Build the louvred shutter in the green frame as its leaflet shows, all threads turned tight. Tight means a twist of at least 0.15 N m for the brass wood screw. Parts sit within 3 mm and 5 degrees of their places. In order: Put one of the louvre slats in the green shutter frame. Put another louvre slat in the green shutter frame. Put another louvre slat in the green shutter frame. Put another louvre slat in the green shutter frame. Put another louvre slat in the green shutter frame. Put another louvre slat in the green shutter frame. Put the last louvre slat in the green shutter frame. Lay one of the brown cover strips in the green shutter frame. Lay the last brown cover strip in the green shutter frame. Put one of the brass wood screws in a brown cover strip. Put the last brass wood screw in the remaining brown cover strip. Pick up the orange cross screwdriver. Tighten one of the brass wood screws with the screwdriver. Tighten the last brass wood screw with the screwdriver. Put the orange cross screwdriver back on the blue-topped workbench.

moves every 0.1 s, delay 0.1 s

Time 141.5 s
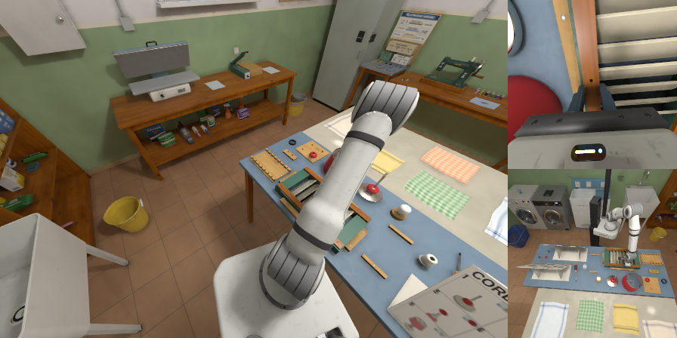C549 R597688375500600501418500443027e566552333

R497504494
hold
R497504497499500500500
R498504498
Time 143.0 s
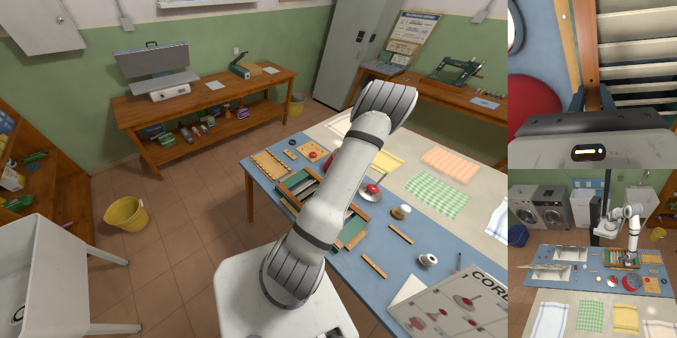C549 R596688375501600501418501442027e565551334

hold
R496501499
R496502499
R496504499500499501500
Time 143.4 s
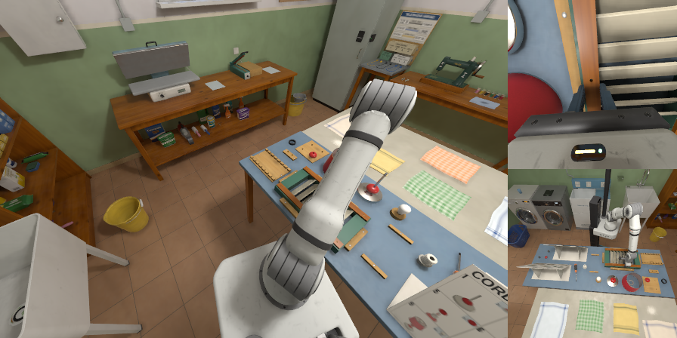C549 R596688376501600501418502442027e565551334

R497504499
R498504499
R499504499
R500503499500500501500
R501503499500501501500
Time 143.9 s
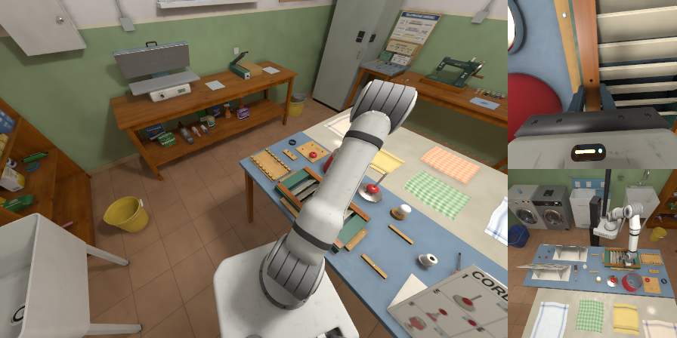C549 R597688376501600501418501442027e566552334

R502503499500502500500
R501503500500502500500
hold
hold
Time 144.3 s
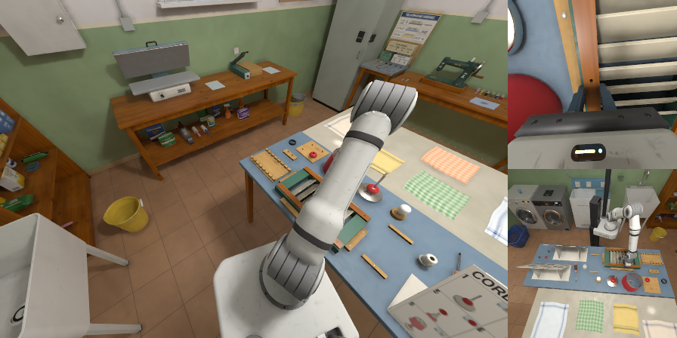C549 R597688376500600500418500443027e566552334

R501503502
hold
R502503503
R502503504
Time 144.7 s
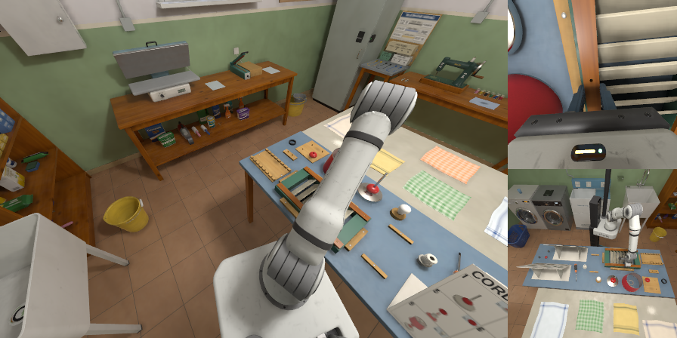C549 R597688376500600500418500443027e566552334

R503502504
R504502504
R505502504
R505502504
hold
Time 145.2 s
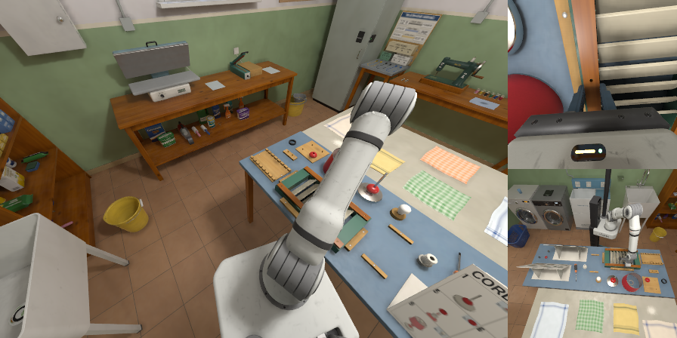C548 R598688376500600500418500443027e567553335

R504503502501499499500
R502502501501498499500
R501502500501496499500
R499502499
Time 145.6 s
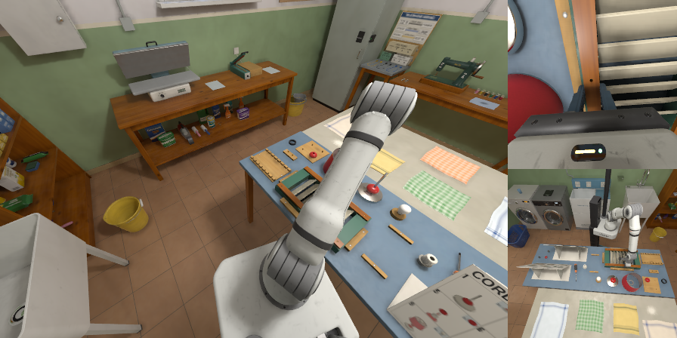C549 R597688376500600500418500442027e566552334

R498503499500498500500
R497503499500501500500
R497503499500504500500
R498503499500505500500
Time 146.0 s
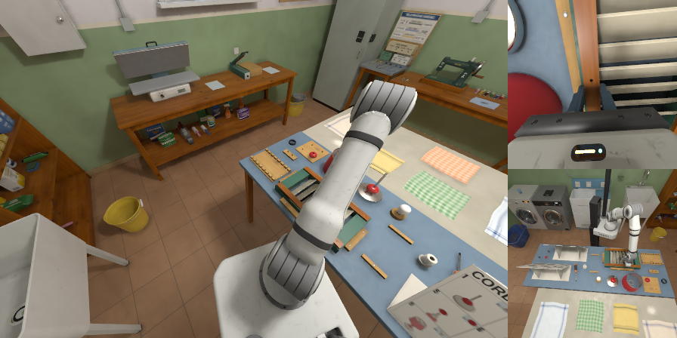C549 R597688376501600501418501443027e565552334

hold
hold
R499503498
R500503497
hold
